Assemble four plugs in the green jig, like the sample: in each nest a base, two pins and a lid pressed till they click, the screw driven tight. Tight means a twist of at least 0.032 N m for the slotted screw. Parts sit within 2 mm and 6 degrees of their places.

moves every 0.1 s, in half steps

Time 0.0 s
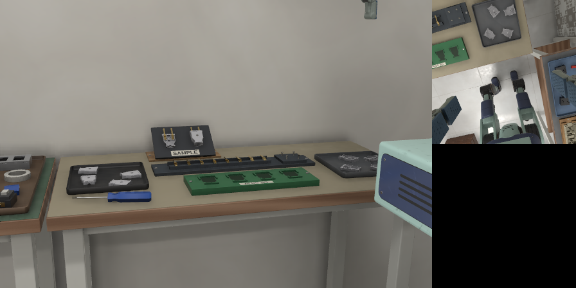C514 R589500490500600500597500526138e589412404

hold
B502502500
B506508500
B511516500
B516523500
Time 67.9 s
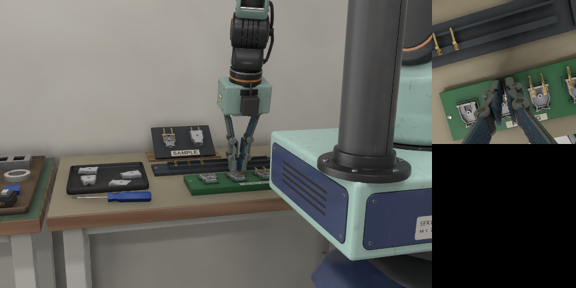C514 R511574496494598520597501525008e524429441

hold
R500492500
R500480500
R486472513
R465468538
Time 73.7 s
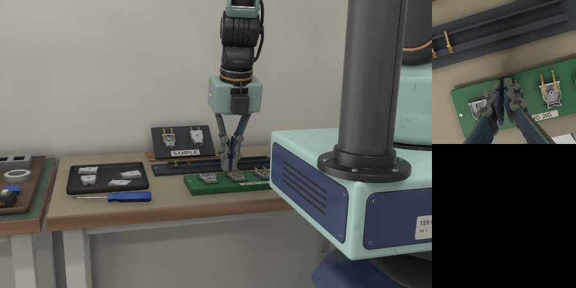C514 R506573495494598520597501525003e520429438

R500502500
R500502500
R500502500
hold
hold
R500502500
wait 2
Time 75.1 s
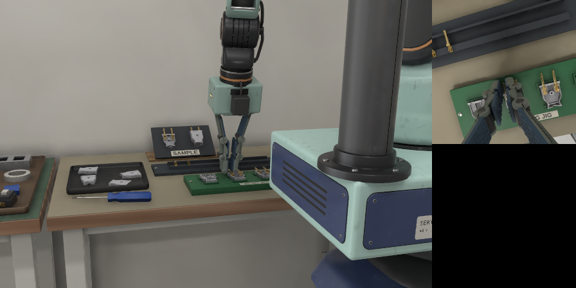C514 R506573495494598519597501525008e520429439

R500498500
R500486500
R495474505e495492474
R472468526
R446472548500500500503
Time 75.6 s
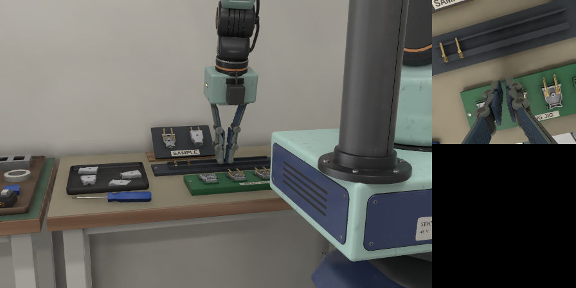C514 R502568498494598519597501525008e519428435

R427484565501502498500
R421496572
R427506565502502501500
R443510551
R463512532
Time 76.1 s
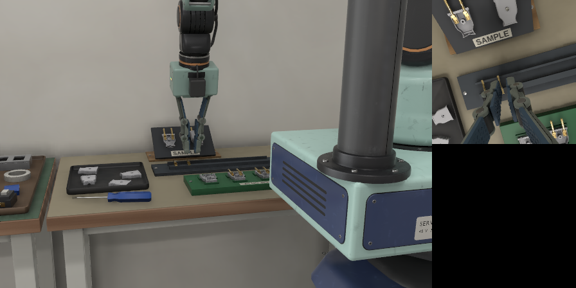C514 R484568514495598519597500524011e507439439

R479512517
R492508508
hold
R500498500502502501500
hold
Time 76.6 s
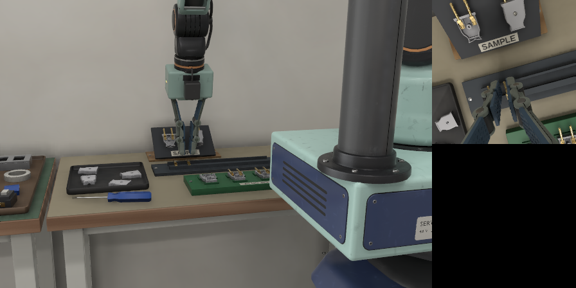C514 R482569516495598520597500523011e505442440

hold
R500512500500496500500
R500522500
R500522500500498500500
R500516500
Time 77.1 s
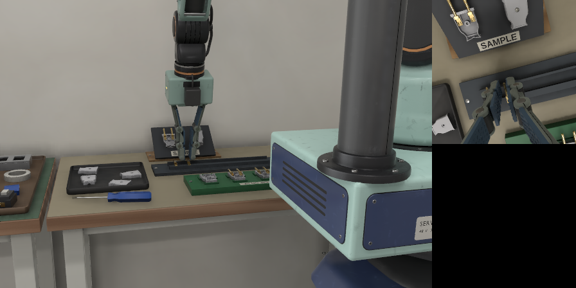C514 R482573516495598520597500525011e505443442

R500512500
hold
R500502500
R500500500500500500489
hold
hold
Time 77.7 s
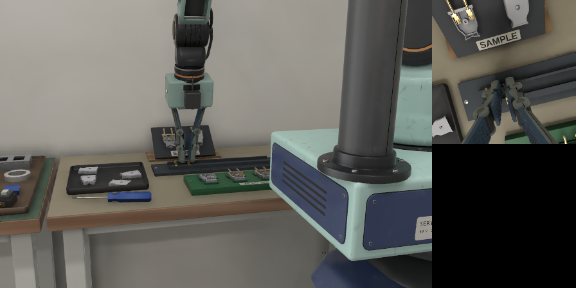C514 R482574516495598520597500525005e504444442

hold
hold
hold
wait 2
R500488500
R503474497
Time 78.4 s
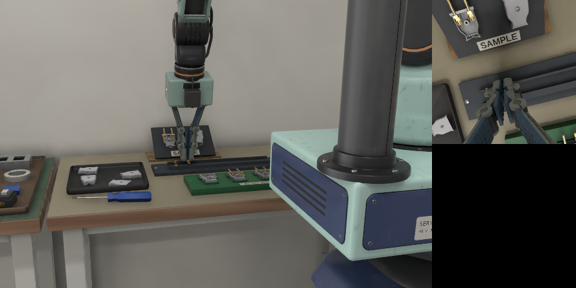C514 R482572516495598520597500525003e505444442

R515470473
R531476446
R543484424
R549494418
R542502428498502499500
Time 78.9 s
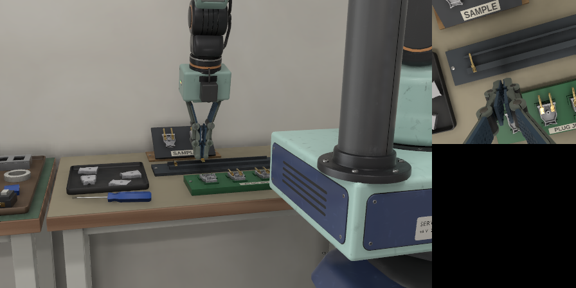C514 R492568499494598521597501525003e512432433

R531508444e512480476
R522510464
R514510479
hold
R501502498
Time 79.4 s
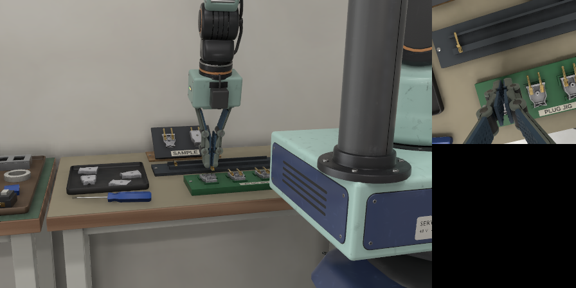C514 R496570492494598520597501524003e514429430

hold
hold
R500508500
R500516500500498500500
R500514500
R500508500
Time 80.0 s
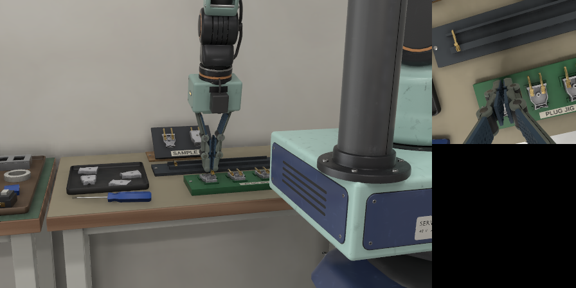C514 R496572492495598520597500525003e514431432

R500504500
R500504500
hold
hold
R500500500
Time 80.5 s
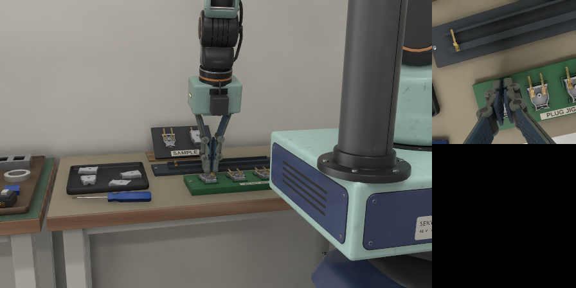C514 R496573492494598520597500525003e514431433

hold
hold
R500502500
hold
R500504500
hold
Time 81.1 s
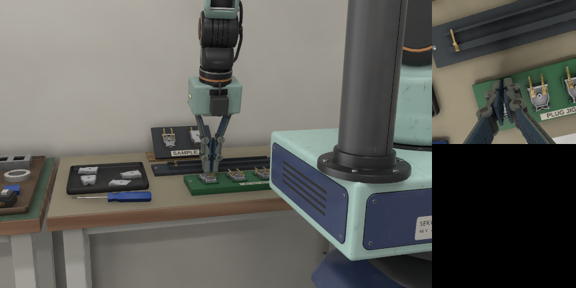C514 R496573492494598520597500525003e513431433

hold
hold
hold
R500500500498500499510
R500500500498500499503
hold
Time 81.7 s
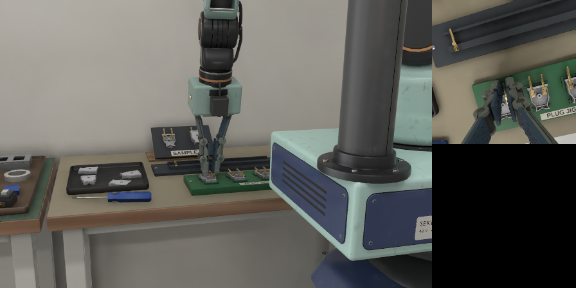C514 R496573492495598519597500525008e513431433

hold
hold
hold
R500492500
R500480500
R486472513
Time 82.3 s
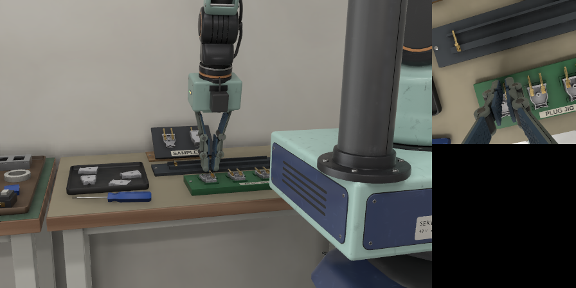C514 R496571493495598519597501525008e514430432

R463470538
R443478559502500501503
R429488572
R432500571502502501500
R443508559
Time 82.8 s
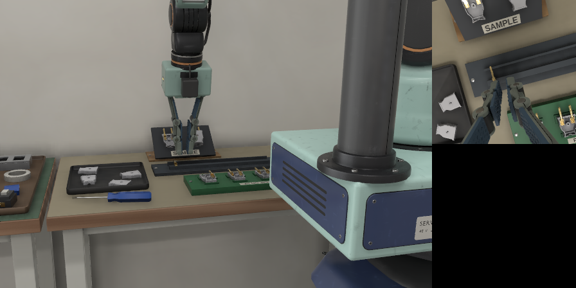C514 R480567509495598520597500524011e506438434

R460512543502502501500
R475512524
R488508513
R497504505
hold
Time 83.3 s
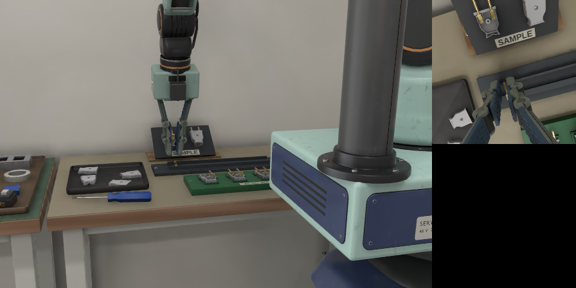C514 R475569514495598520597500524011e502444438

hold
hold
R500510500500498500500
R500520500500496500500
R500522500
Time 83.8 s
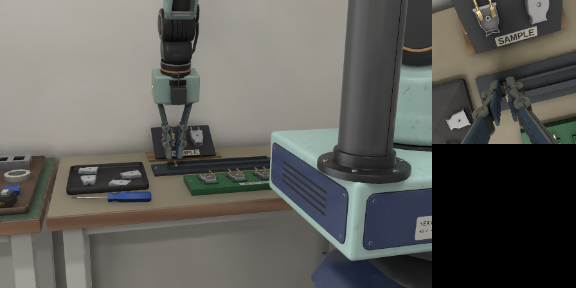C514 R475572514494598521597500525011e502445439

R500518500
R500512500
R500506500
hold
R500500500500500500489
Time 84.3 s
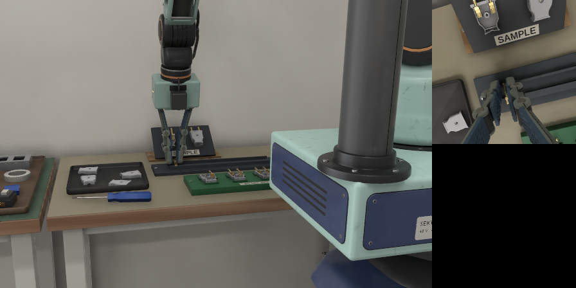C514 R475574514494598521597500525011e501446440

hold
hold
hold
hold
hold
R500488500
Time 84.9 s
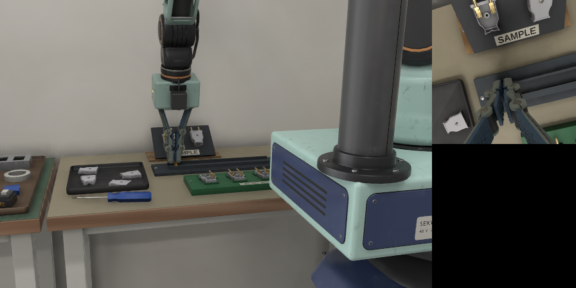C514 R475574514494598520597500525003e501446440

R503474497
R520470472e512470472
R537476446
R550484428500502500500
R556492422
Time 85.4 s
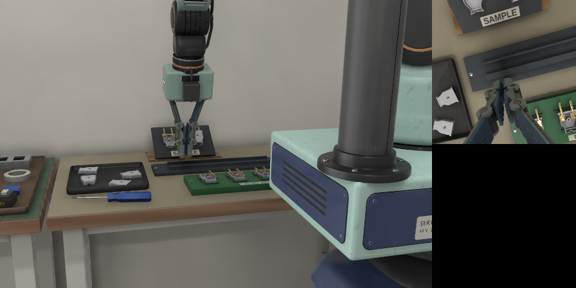C514 R484568502494598521597501525003e506436432

R551502433499504498500
R539508446
R526510465
R514508479
R506506491
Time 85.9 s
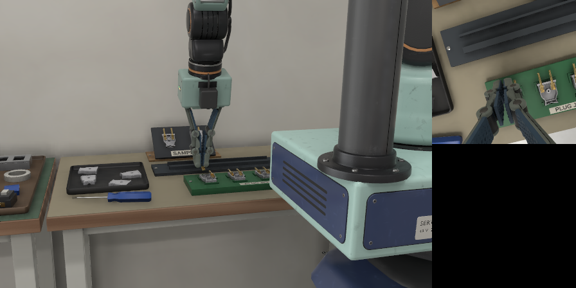C514 R492569491495598521597500523003e511431428

R502502499500502500500
hold
R500500500
R500502500
R500508500500496500500
R499514498498496501500
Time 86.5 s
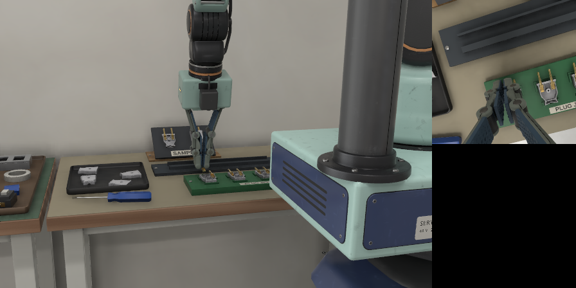C514 R492570491495598521597500523003e511431428

R501514498498498501500
R500510500
R500506500
R500504500
hold
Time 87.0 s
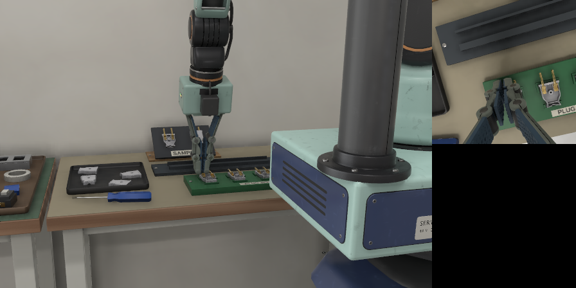C514 R492573491494598520597501524003e511432431

hold
hold
hold
R500502500
R500504500
hold
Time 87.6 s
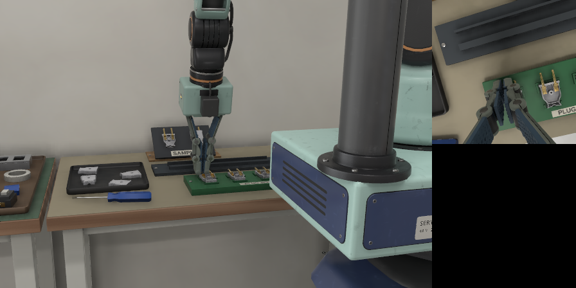C514 R492573491494598520597501524003e511432431

hold
hold
R501500498500500500510
R501500498500500500503
hold
hold
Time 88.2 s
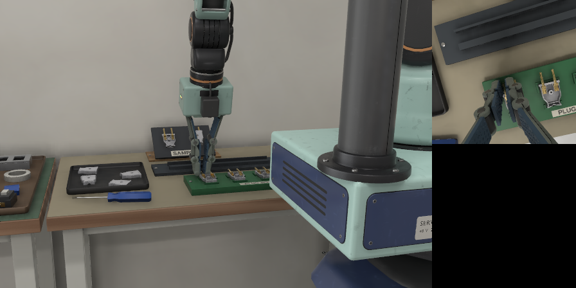C514 R492573491494598520597501524008e511432431

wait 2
R499492502
R499480502
R480468499
R446466494498500499500
R411470491494498498529
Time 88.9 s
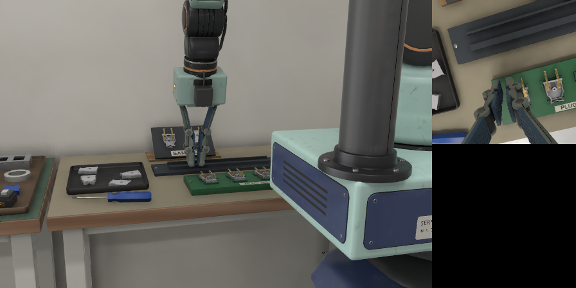C514 R486567491494598519597501525008e510431426

R393478490490498497500
R382486492489500495500e442546478
R378494491488500497500e439554488
R376502490490498497500
R380508491490498499500
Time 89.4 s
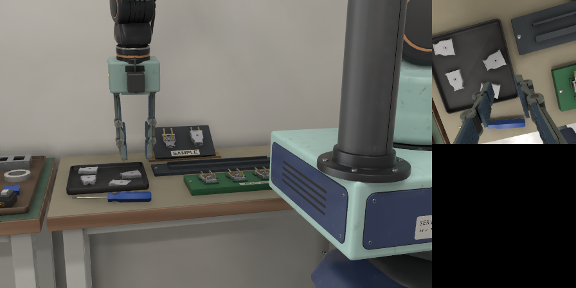C514 R455564488498600510597500526037e495443422

R393512490490498499500
R413516493490500499500
R439518496490500499500
R463516499
R481510501497498503500
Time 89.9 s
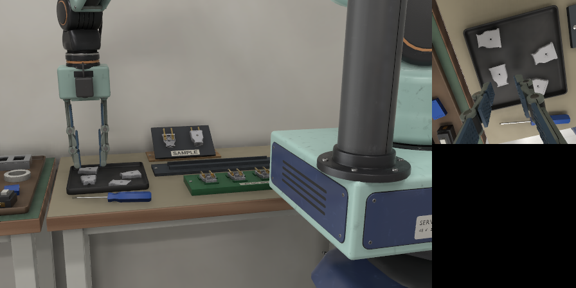C514 R434568486501600501597499526037e487458428

R492504500
hold
R502500501500500500500
hold
R500500500
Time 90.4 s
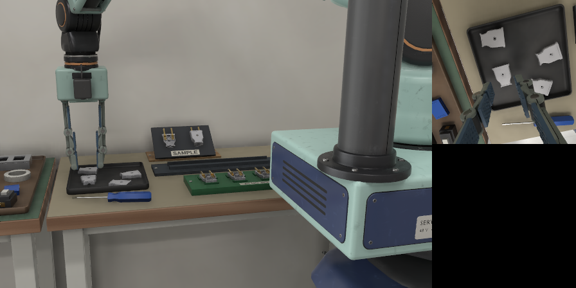C514 R434568486500600500596500527037e487459428

R500510500
R502528501500496500500
R502536501
R502532501
R500518500
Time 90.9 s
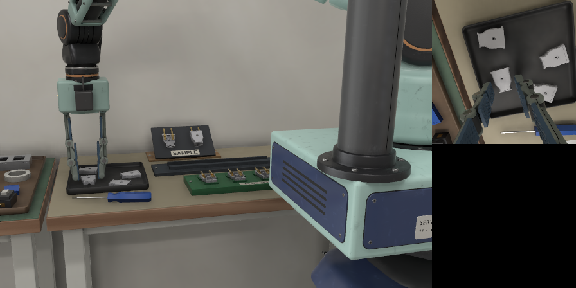C514 R434575486500600500596500529037e485462430

R500510500
hold
hold
R500500500500500500484
hold
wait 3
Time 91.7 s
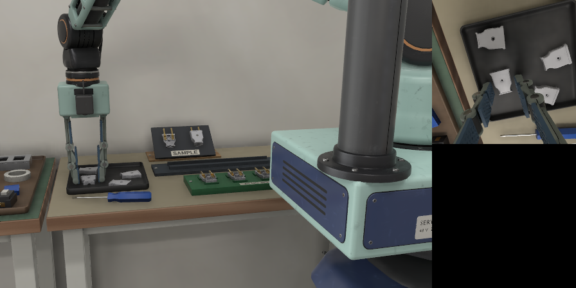C514 R434576486500600500596500529035e485463430

hold
hold
hold
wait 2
R500484500
R504468499
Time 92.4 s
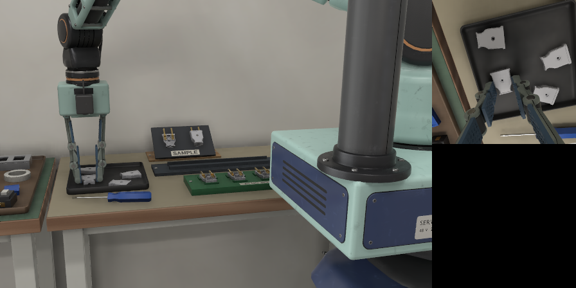C514 R434575486500600500596500529029e485462430

R534462503
R567464505e528446487
R593468508e536438489
R608474508
R613480509499502498500
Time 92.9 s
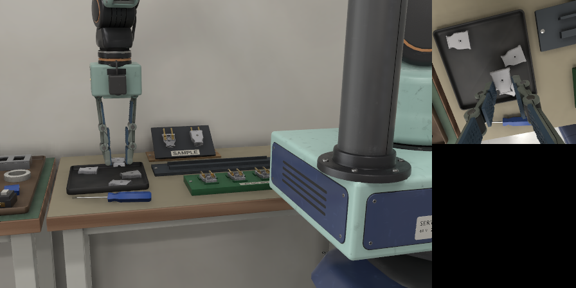C514 R452566488499600500596501529029e494447427

R615484510
R617488510501502498500
R618492508501502498500
R618494508e544466507
R617494510499502498500
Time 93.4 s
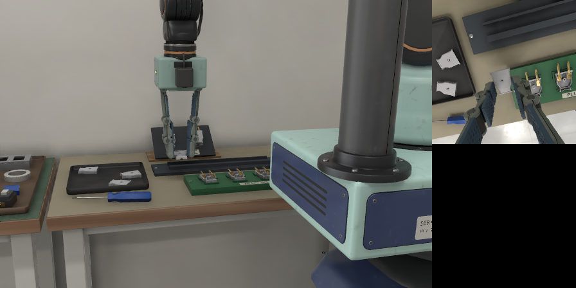C514 R484563490499600501596501527029e508434430

R617496510
R620500509501502498500
R618502508
R615504510501502498500
R613508509e537490526
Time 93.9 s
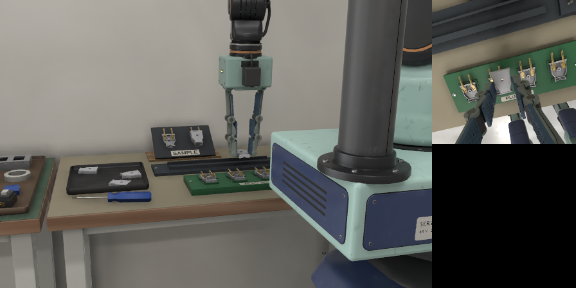C514 R516563493499600501597501525029e522427435

R610510508499502498500
R592512506
R573514505501502498500
R547514504
R527510501
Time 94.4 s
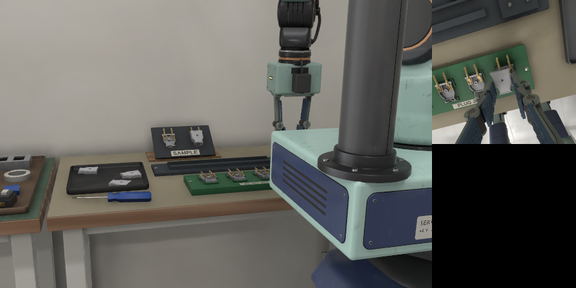C514 R538566494499600501597500524029e531426442

R512506501
hold
hold
hold
R498510499
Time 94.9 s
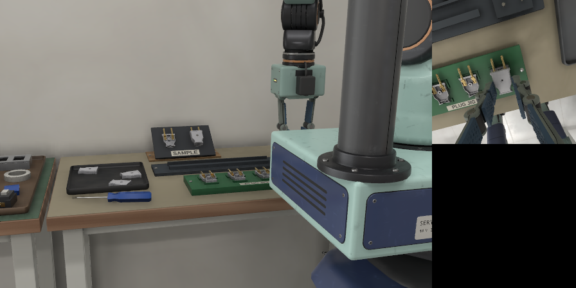C514 R540567494500600501597500524029e531426443

R498518499502498501500
R498516499
R500508500
R501504498
hold
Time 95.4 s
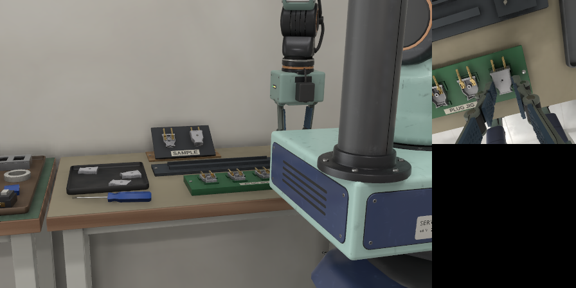C514 R540570494500600502597500525029e531428445

hold
hold
R500502500
R500504500
R500504500
R500504500
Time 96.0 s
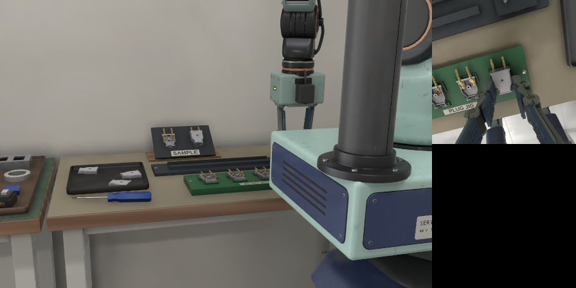C514 R540571494500600502597500525029e531428446

hold
hold
R500500500
hold
R500500500500500500510
R500500500500500500508
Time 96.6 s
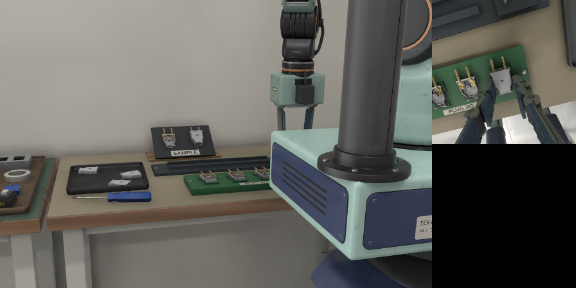C514 R540571494500600502597500525034e531428446

hold
hold
R499498502
R497492510
R496484515
R497488512
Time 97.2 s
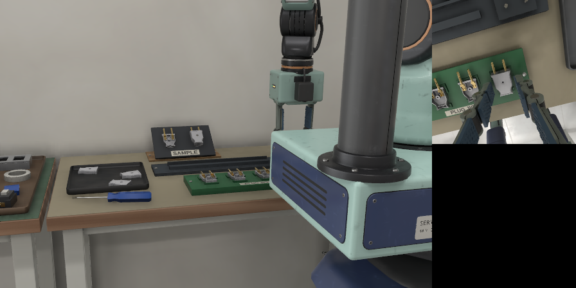C514 R539570496500600502597500525037e530428446

hold
hold
R500500500502500501471
hold
R500500500500500500500
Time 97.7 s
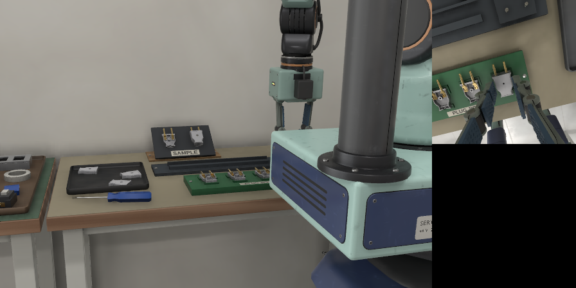C514 R539569496500600502597500525024e531428445

hold
hold
hold
hold
R500506500
R500510500
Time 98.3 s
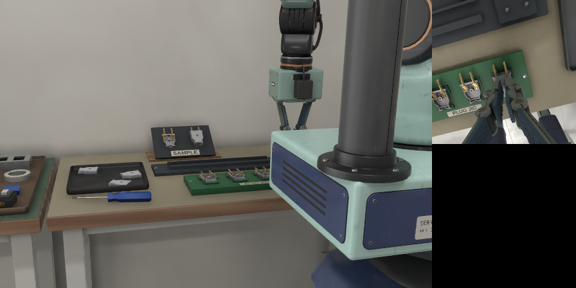C514 R539570496500600502597500525006e530428446

R500514500
R500514500
R501516498
R501522498
hold
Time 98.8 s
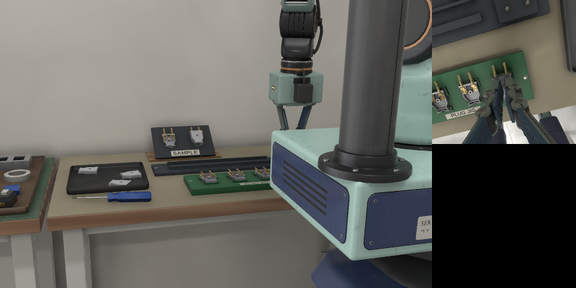C514 R539571497499600502597500525006e531429447

hold
R501508498
R501494498
R501484498
R494476500
